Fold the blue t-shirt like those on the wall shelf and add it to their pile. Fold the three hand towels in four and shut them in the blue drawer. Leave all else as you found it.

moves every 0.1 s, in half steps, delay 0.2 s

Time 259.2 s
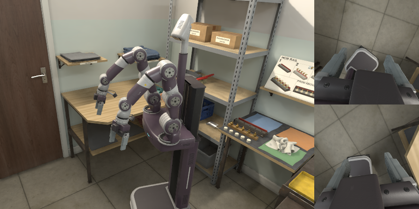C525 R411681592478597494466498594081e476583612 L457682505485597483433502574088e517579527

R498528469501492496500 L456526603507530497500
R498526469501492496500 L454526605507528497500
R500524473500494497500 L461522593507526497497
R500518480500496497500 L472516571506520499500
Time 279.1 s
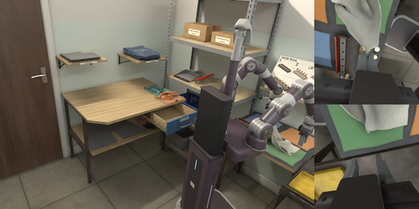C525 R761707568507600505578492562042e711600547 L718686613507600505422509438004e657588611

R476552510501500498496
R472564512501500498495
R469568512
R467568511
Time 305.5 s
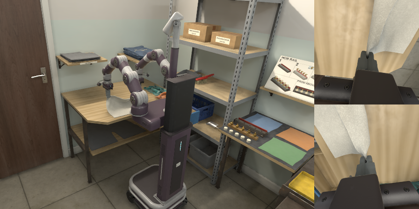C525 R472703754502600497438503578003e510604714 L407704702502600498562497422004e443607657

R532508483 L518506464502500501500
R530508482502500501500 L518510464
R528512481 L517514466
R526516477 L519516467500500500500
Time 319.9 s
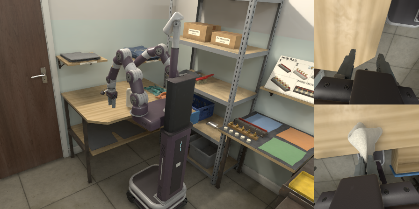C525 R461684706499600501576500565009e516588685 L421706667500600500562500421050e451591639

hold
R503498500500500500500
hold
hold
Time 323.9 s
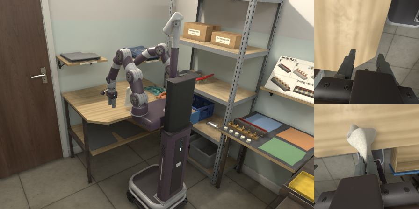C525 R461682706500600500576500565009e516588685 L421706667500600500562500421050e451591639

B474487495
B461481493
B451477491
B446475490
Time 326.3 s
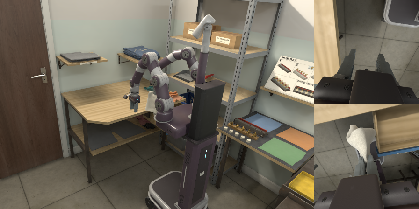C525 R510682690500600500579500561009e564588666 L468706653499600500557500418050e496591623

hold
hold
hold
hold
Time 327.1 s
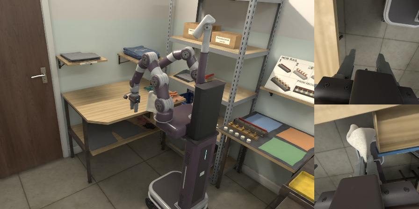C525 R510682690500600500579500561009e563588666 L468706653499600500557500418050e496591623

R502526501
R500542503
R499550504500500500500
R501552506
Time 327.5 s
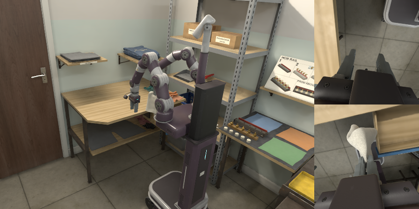C525 R510686691500600500579500561009e561589667 L468706653499600500557500418050e496591623

R502554504
R504552505
R504550508
R511544513500498500500
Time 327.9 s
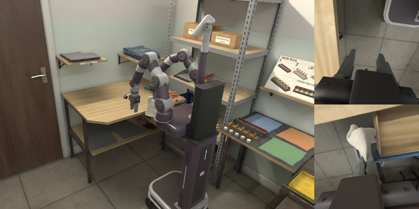C525 R510698692500600500579500561009e555594670 L468706653499600500557500418050e496591623

R520536517
R534530522
R540524526500502500500
R545520530
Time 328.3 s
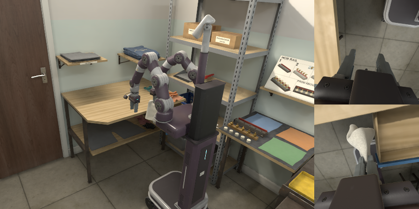C525 R512707695500600500578500562009e553598674 L468706653499600500557500418050e496591623

R544518531
R545518530500500500500
R545520530498500499500
R542524530
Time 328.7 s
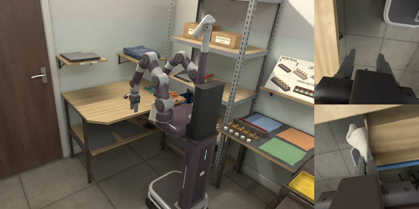C525 R521712701500600499578500562009e556599679 L468706653499600500557500418050e496591623

R539528528
R536534526500500497500
R534536524
R534538524
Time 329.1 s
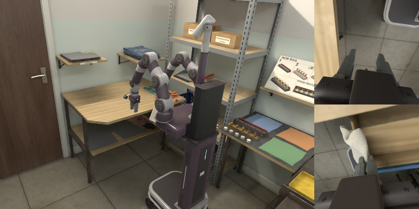C525 R529718708501600498578501562009e557602686 L468706653499600500557500418050e496591623

R534538524500502500500
R533538523498502499500
R533538523
R533538523500500497500
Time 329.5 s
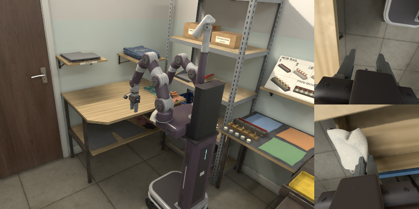C525 R536726713502600496578501562009e557607693 L468706653499600500557500418050e496591623

R533538523
R533538523
R533540523
R533540523501500498500
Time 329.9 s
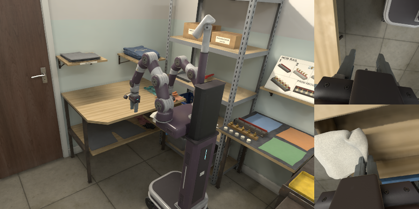C525 R543735718503600495578501562009e558614700 L468706653499600500557500418050e496591623

R533540523500502497500
R531538522
R531538522500500500500
R534536524
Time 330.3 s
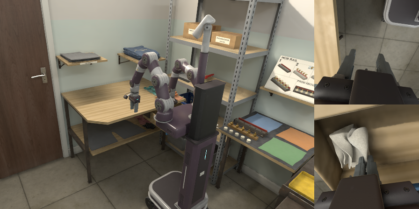C525 R549744723504600494579500562009e560622707 L468706653499600500557500418050e496591623

R534536524
R534534524
R533534526
R531536525
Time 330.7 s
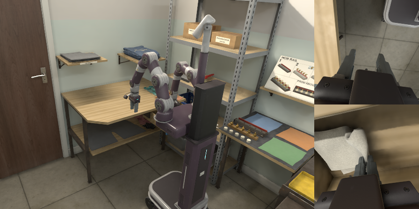C525 R556752729504600494578501562009e564629714 L468706653499600500557500418050e496591623

R528538520
R521532512
R514522508
R506510502
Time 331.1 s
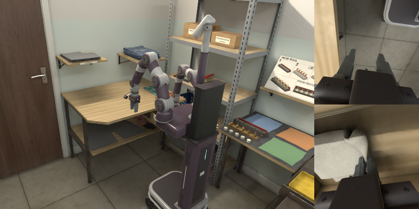C525 R562760734504600494578501562008e568637718 L468706653499600500557500418050e496591623

hold
hold
hold
R495484497 L497498498500496500500
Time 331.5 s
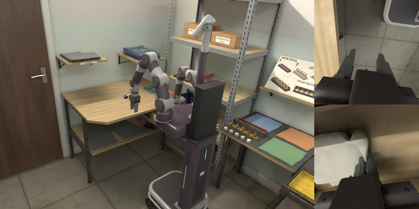C525 R563762734504600495578500562008e569638719 L468706653499600500557500418050e496591623

R491464491 L492496494500490500497
R485444487 L487494491500486500500
R480432483502500501500 L484494491500482500500
R478426482 L483494490500480500500
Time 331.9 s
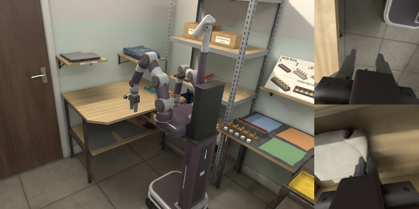C525 R561756733504600495578500562009e568632716 L466706652499600500562500422047e495591622

R478426482502502501500 L483494490500480500500
R478426482 L483494493500480500500
R477426481 L483494493500480500497
R475426480500504500500 L484494491500482500500
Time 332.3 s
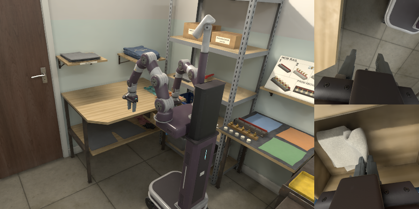C525 R557741730503600497579499562009e567618709 L462705651500600500573500432047e493591621

R474428479502506501500 L484494491502482501500
R471430475500508503500 L484496491502484501500
R470430473499510502500 L486494492500484500500
R467430474500512500500 L486494492500484500500
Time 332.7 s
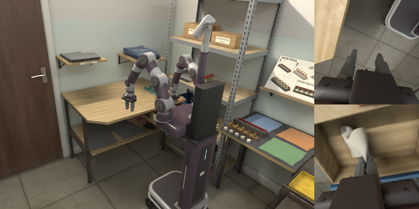C525 R551726725502600499581499559008e567606699 L459704649500600500581500442044e492591620

R467430474502512501500 L486494492500482500497
R468432472500510503500 L486496492500482500497
R468434472499512502500 L487494493499484502500
R465438473499516502500 L487494493499486502500
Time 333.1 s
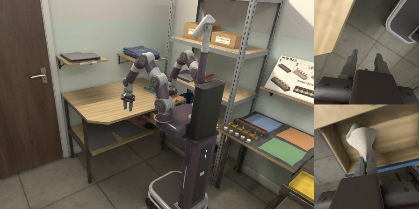C525 R544712720501600500585499553008e568597689 L456703648500600500588500453041e491592619

R465444473500518500500 L487494493500486500500
R465454470502524501500 L487496493500486500500
R462464470500530503500 L487496493500486500500
R462474470499534502500 L490496493500488500500
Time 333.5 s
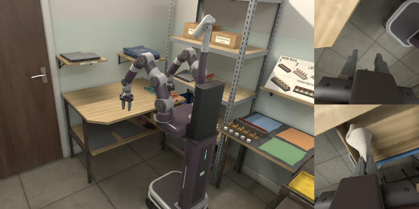C525 R537700714501600501591499542008e569591680 L453702647500600500593500462041e490592619

R460476469499536502500 L491496496502488501497
R460478469500536503500 L491496496502488501497
R460478469500536503500 L492494494500488500500
R462480470500536503500 L492494494500488500500
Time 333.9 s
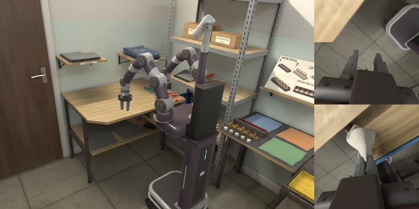C525 R528695708500600501598500518008e567590675 L450702646500600500596500471038e488592618

R462480470500538503500 L491496496500488500500
R462480470500538503500 L491496496500488500500
R460480469500536503500 L492496494500488500500
R463480469500536503500 L492494494500488500500
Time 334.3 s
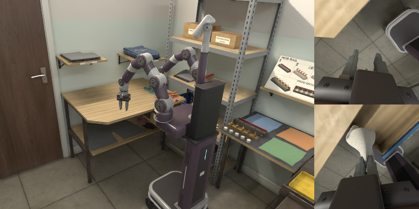C525 R520691702499600502600501491008e565589671 L448701645500600500598500479038e487592618

R462478470500538503500 L491494496500488500500
R462480470500538503500 L491496496500488500500
R462480470500536503500 L492496494500490500497
R463480469500536503500 L490496493500488500500
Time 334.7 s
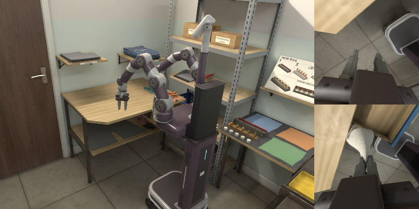C525 R511687696498600503594503466008e563589668 L446701644500600500599500488038e486593617

R465478470499536504500 L492494494499488502500
R470482476500530503500 L493496495499492502500
R480488483500520503500 L497496498500494500500
R491494491499512502500
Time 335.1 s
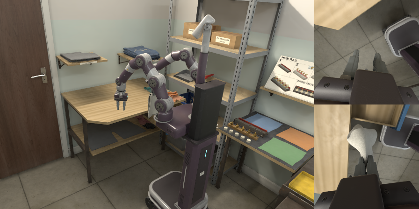C525 R504683690498600504583504444008e560590665 L444700643500600500600500496035e486593616

hold
hold
hold
hold
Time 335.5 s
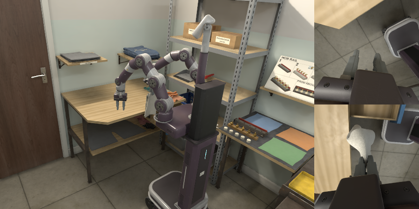C525 R502683689497600504580504440008e559590665 L443700643501600500600499497035e485593616

R503498502 L504498501
hold
L504496501
hold
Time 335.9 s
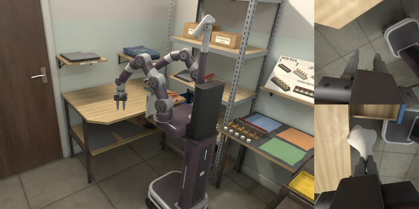C525 R502683689497600504580504440008e560590665 L443700643500600500600500497035e485593616

hold
hold
hold
hold
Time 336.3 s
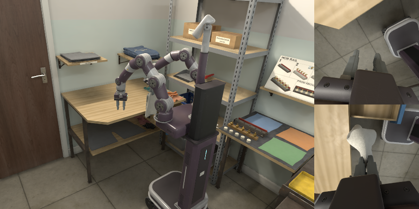C525 R502683689497600504580504440008e560590665 L444700643500600500600500497035e486593616

hold
B502498500
B511491500
B523481501
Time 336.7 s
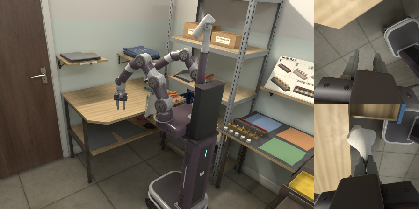C525 R502683689497600504580504440008e560590666 L444700643500600500600500497035e486593617

B532473501
B536470501
B533473501
B522482501
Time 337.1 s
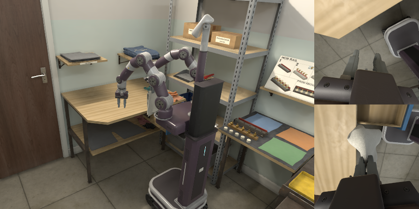C525 R503683705497600503580504440008e560590681 L444700659500600500600500497035e486593632

L501498488502500501500
hold
hold
hold
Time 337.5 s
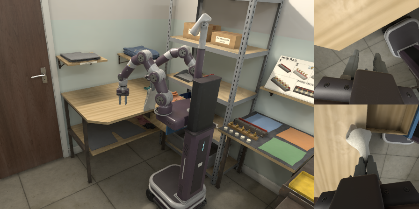C525 R503683712497600504580504441008e560590688 L444700665500600500600500498035e487592639

hold
hold
hold
hold
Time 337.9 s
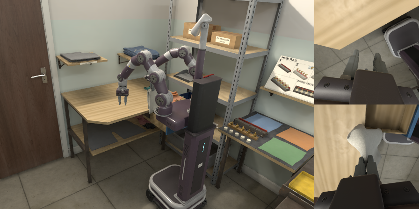C525 R502683712498600503580504441008e560590688 L444700666500600500600500498035e486593639

hold
hold
hold
hold
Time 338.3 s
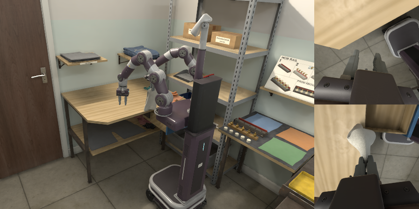C525 R502683711497600504580504441008e560590688 L444700665500600500600500498035e486593639

hold
hold
hold
hold
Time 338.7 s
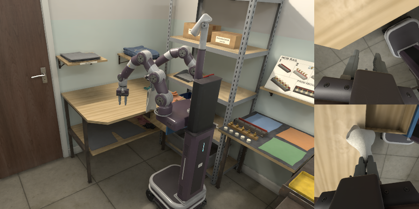C525 R502683711497600504580504441008e560590688 L444700665500600500600500498035e486593639

hold
hold
hold
hold
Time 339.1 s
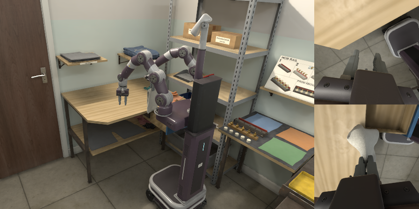C525 R502683711497600504580504441008e560590688 L444700665500600500600500498035e486593639

hold
hold
hold
hold
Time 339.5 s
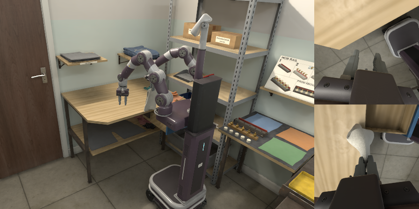C525 R502683711497600504580504441008e560590688 L444700665500600500600500498035e486593639

hold
hold
hold
hold
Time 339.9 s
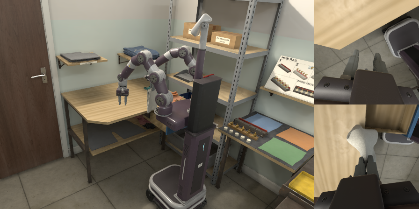C525 R502683711497600504580504441008e560590688 L444700665500600500600500498035e486593639

hold
hold
hold
hold
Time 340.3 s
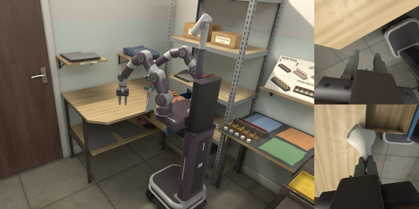C525 R502683711497600504580504441008e560590688 L444700665500600500600500498035e486593639

hold
hold
hold
hold
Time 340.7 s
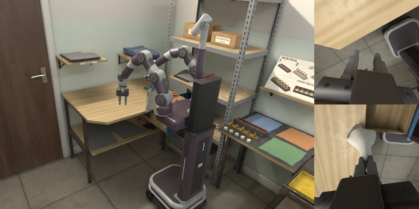C525 R502683711497600504580504441008e560590688 L444700665500600500600500498035e486593639

hold
hold
hold
hold
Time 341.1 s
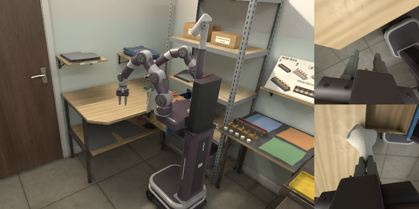C525 R502683711497600504580504441008e560590688 L444700665500600500600500498035e486593639

hold
hold
hold
hold
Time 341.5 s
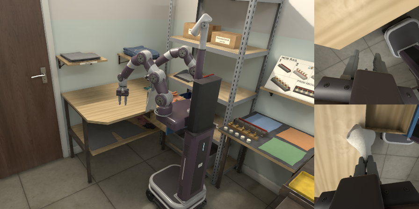C525 R502683711497600504580504441008e560590688 L444700665500600500600500498035e486593639

hold
hold
hold
hold
